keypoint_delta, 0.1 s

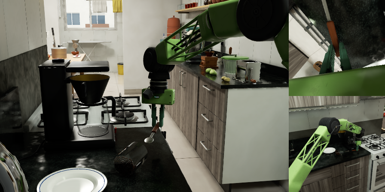R 47 365 1025, -2 99 -12, -97 1 26, 15. Base. Camera 428, 0 24 97, 100 0 0

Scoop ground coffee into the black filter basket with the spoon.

R498519508483501510512500507 B500500500
